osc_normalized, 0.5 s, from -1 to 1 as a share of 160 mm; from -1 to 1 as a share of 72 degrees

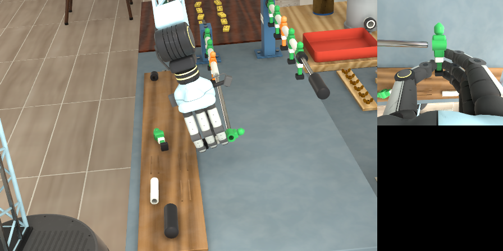R 738 -263 108, 26 -4 -96, 12 -99 7, 7, tips 0 -19 174, 30 14 178, 0 12 178, -30 16 177. Camera 853 -1588 873, -11 87 -48, 99 9 -8

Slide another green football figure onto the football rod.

[-0.021, 0.144, 0.005, 0.000, 0.000, 0.007, 1.00, 0.000, 0.000, 0.000, 0.000, 0.000, 0.000, 0.000, 0.000, 0.000, 0.000, 0.000, 0.000]
